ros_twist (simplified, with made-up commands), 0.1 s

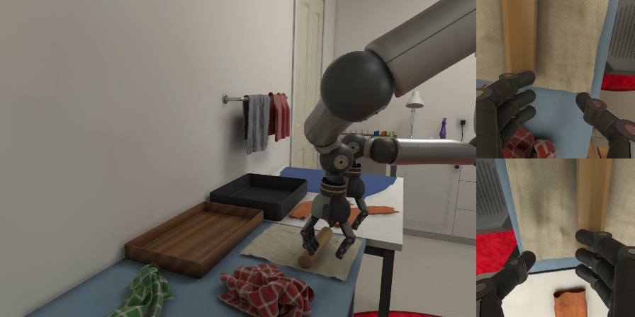R 416 -122 68, 6 3 -100, 100 -4 5, 45, tips 0 -32 145, 23 31 147, 0 30 146, -23 30 146. L 427 80 69, 6 -3 -100, -100 5 -6, 46, tips 0 33 145, 23 -31 147, 0 -31 146, -23 -30 147. Camera 283 869 448, 43 -88 -19, -90 -44 0

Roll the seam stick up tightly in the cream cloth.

right_twist: {linear: {x: -0.073, y: -0.003, z: -0.073}, angular: {x: -0.06, y: 0.13, z: -0.03}}
right_gripper: {position: 0.045}
right_thumb: {thumb_x: 0.000, thumb_y: 0.000, thumb_z: 0.000}
right_index: {index_x: 0.000, index_y: 0.000, index_z: 0.000}
right_middle: {middle_x: 0.000, middle_y: 0.000, middle_z: 0.000}
right_ring: {ring_x: 0.000, ring_y: 0.000, ring_z: 0.000}
left_twist: {linear: {x: -0.068, y: 0.000, z: -0.073}, angular: {x: 0.12, y: 0.15, z: -0.04}}
left_gripper: {position: 0.046}
left_thumb: {thumb_x: 0.000, thumb_y: 0.000, thumb_z: 0.000}
left_index: {index_x: 0.000, index_y: 0.000, index_z: 0.000}
left_middle: {middle_x: 0.000, middle_y: 0.000, middle_z: 0.000}
left_ring: {ring_x: 0.000, ring_y: 0.000, ring_z: 0.000}
